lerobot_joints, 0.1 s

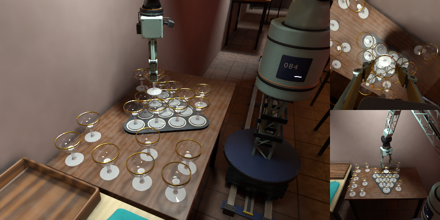R joints 54 45 113 0 22 11, 446 -572 216, 0 0 -100, -91 -42 0, 86. Torso joints 244. Base. Camera 1268 -163 647, -75 -33 -57, -40 92 0
{"j1.pos": 53.9, "j2.pos": 45.4, "j3.pos": 113.2, "j4.pos": -0.3, "j5.pos": 21.5, "j6.pos": 11.3, "grip.pos": 49, "t1.pos": 243.8, "forward.pos": 0.0, "left.pos": 0.0, "turn_left.pos": 0.0}

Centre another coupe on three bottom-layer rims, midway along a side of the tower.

{"j1.pos": 53.9, "j2.pos": 45.4, "j3.pos": 113.5, "j4.pos": -0.5, "j5.pos": 20.9, "j6.pos": 11.5, "grip.pos": 60, "t1.pos": 243.9, "forward.pos": -0.1, "left.pos": 0.0, "turn_left.pos": 0.0}
